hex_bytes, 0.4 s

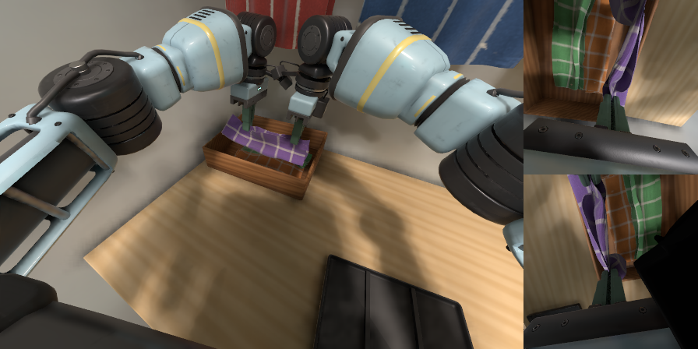R 87 271 404, -11 99 3, 43 2 90, 3. L -40 273 472, -12 99 -4, -44 -9 -90, 3. Base. Head 12 45. Camera 446, 0 71 71, 100 0 0

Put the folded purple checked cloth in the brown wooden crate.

830817998810809804F5B7D77D59887AD7E9807F99800800800800800
